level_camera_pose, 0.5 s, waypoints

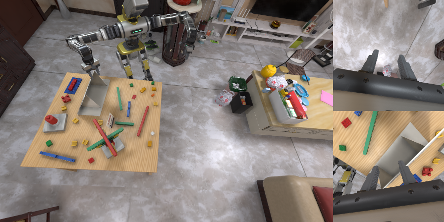R -444 866 739, 3 100 -9, -63 -5 -78, 48. L 281 846 1032, 0 100 0, -5 0 100, 47. Base. Camera 1174, 10 88 47, 99 -12 0
R389716435503600491437495422048 L570711508500600500495500600047 B500500500

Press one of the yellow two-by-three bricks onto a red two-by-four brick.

R433737448502600496467497406047 L570712508
